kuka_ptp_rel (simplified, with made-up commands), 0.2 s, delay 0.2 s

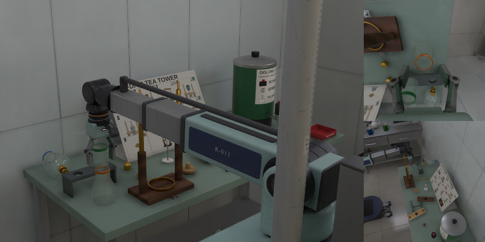R joints -5 93 133 133 0 -92 5, 773 64 147, 0 0 -100, 0 100 0, 69. Torso joints 684. Base. Camera -512 799 791, 72 -60 -33, -64 -77 0

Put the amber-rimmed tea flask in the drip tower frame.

PTP_REL {A1 0.03, A2 -0.85, A3 -0.6, A4 -0.6, A5 0.00, A6 0.86, A7 -0.03}
